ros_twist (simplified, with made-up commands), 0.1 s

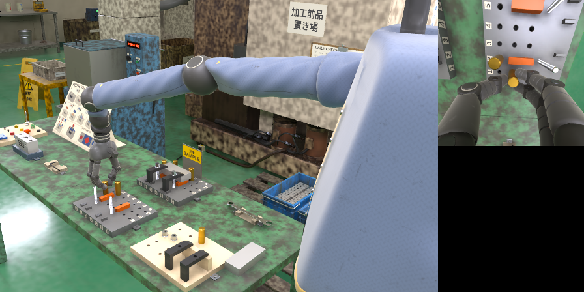R 1040 -366 57, -1 -1 -100, 31 95 -1, 10, tips 0 -16 177, 15 17 178, -15 15 178. Base. Camera 49 773 825, 38 -84 -38, -90 -42 4

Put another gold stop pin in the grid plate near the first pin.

twist: {linear: {x: 0.000, y: 0.000, z: 0.000}, angular: {x: 0.00, y: 0.00, z: 0.00}}
gripper: {position: 0.013}
thumb: {thumb_x: 0.000, thumb_y: -0.015, thumb_z: 0.002}
index: {index_x: 0.000, index_y: 0.011, index_z: 0.000}
middle: {middle_x: 0.000, middle_y: 0.012, middle_z: 0.001}
cmd_vel: {linear: {x: 0.000, y: 0.000}, angular: {z: 0.00}}
